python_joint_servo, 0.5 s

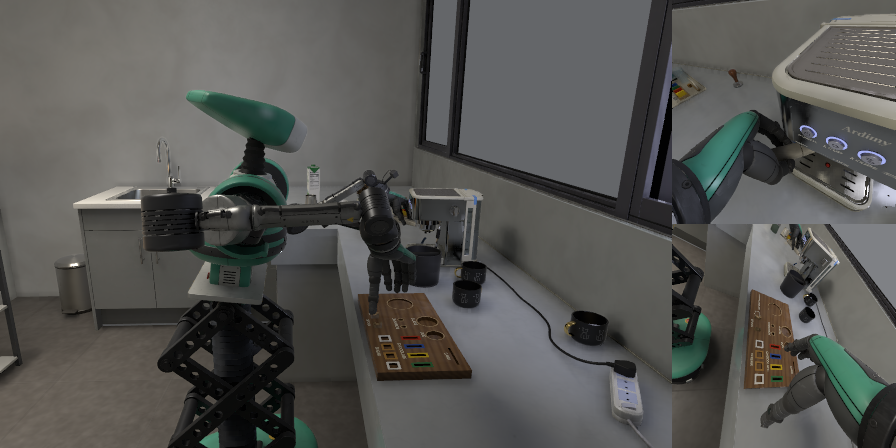R joints 70 116 -57 113 136 -74 -63, 330 -423 1042, 0 0 -100, 51 86 0, 96, tips 15 -12 123, 21 106 124, 4 106 125, -13 107 122, -28 104 102. L joints 34 47 0 99 42 -79 55, 595 395 982, 28 -40 -87, -79 -62 3, 16, tips 14 -30 124, 22 -61 126, 6 -62 125, -10 -43 56, -22 -42 50. Torso joints 236. Base. Camera 155 -1202 1395, 10 96 -25, 99 -10 1
right.servo_j([1.217, 2.027, -0.996, 1.970, 2.380, -1.290, -1.103])
right.gripper.move(0.096)
right.move_thumb(0.015, -0.012, 0.123)
right.move_index(0.021, 0.106, 0.124)
right.move_middle(0.004, 0.106, 0.125)
right.move_ring(-0.013, 0.107, 0.122)
right.move_little(-0.028, 0.104, 0.102)
left.servo_j([0.589, 0.827, 0.001, 1.735, 0.742, -1.370, 0.954])
left.gripper.move(0.016)
left.move_thumb(0.014, -0.030, 0.124)
left.move_index(0.022, -0.061, 0.126)
left.move_middle(0.006, -0.062, 0.125)
left.move_ring(-0.010, -0.043, 0.056)
left.move_little(-0.022, -0.042, 0.050)
torso.move(0.236)
base.move(0.000, 0.000, 0.000)

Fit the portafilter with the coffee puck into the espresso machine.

right.servo_j([1.218, 2.028, -0.996, 1.971, 2.380, -1.290, -1.103])
left.servo_j([0.588, 0.825, 0.009, 1.736, 0.748, -1.368, 0.955])
left.gripper.move(0.001)
left.move_thumb(0.021, -0.061, 0.112)
left.move_index(0.020, -0.043, 0.119)
left.move_middle(0.006, -0.049, 0.119)
left.move_ring(-0.010, -0.044, 0.056)
left.move_little(-0.022, -0.042, 0.051)
